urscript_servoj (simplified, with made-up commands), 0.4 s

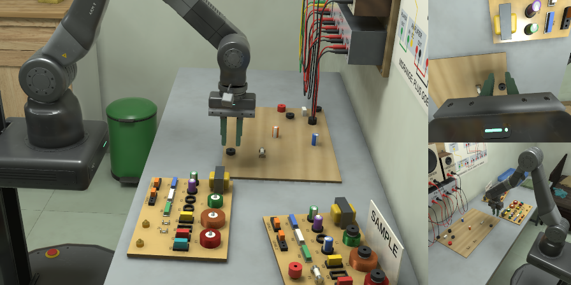R joints -1 39 93 0 48 91, 526 -62 88, -1 -1 -100, -100 1 1, 24. Torso joints 405. Base. Camera 565 -1333 735, -6 89 -46, 100 7 1
servoj([-0.0098, 0.6807, 1.6270, -0.0079, 0.8385, 1.5915])
rq_move(200)
set_torso([0.405])
set_base([0.000, 0.000, 0.0000])

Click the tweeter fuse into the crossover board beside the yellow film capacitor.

servoj([-0.1339, 0.8135, 1.4171, -0.0022, 0.9136, 1.7033])
set_base([0.000, 0.000, 0.0001])
